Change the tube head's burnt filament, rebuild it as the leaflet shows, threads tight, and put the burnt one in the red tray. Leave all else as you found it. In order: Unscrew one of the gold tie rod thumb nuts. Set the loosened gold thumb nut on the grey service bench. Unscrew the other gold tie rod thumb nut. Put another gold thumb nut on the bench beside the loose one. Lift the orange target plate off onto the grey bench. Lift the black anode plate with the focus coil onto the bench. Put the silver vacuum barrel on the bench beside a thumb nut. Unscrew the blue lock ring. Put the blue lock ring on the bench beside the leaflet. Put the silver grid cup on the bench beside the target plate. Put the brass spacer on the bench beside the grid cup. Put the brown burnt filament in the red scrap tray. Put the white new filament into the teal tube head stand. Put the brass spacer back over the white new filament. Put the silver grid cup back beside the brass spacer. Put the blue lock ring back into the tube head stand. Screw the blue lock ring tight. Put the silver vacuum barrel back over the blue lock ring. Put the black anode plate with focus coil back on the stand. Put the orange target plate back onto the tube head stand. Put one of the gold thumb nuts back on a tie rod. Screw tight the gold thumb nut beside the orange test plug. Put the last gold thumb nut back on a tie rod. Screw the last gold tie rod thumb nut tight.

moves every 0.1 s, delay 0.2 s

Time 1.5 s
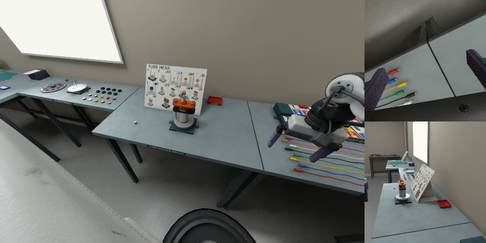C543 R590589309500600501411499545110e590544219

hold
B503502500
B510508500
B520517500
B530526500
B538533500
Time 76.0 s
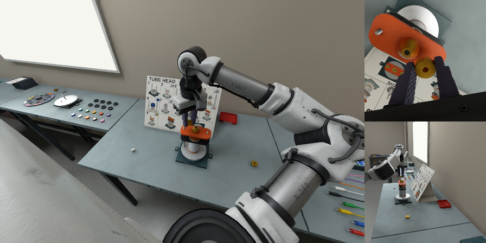C543 R510584335500600500410500456027e583549286

R553517476500535500500
R552523477500535500500
R550526478499534500500
R548530479499534499500
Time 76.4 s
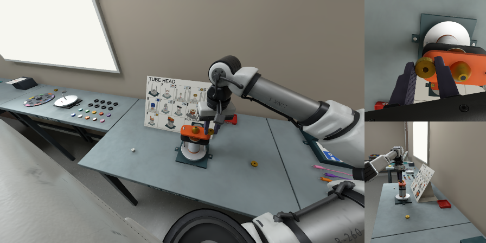C543 R532590326499600501400499503027e594551262

R546533479500534499500e506511448
R544536480500534499500e503510451
R542538481500534500500
R540541482500535500500
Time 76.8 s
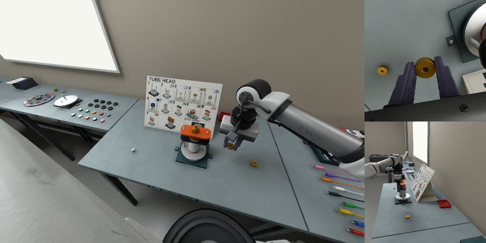C543 R548601319500600500410500543027e597555246

R538543483500535500500
R535544484500534499500
R532544486500531499500
R523539489500524499500
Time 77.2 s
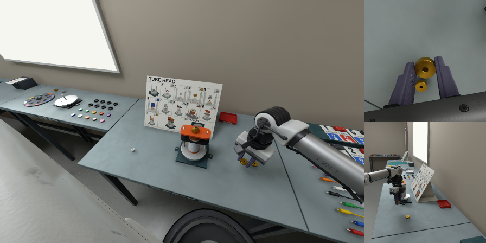C543 R564618313500600500440500580027e598561230

R515531493501516500500
R507520497501508500500
R502512499
hold
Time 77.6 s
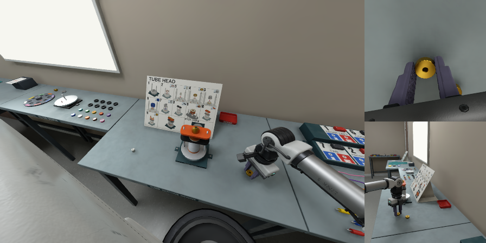C543 R573633309500600500468500595027e597569221

hold
R500501501
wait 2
R500500500
hold
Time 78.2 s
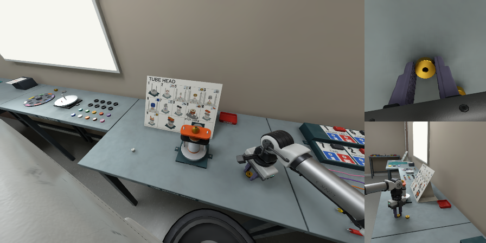C543 R573634309500600500468500595027e597569221

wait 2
R500500500500500500540
R500500500500500500540
R500500500500500500540
R500500500500500500540
R500500500500500500530
hold
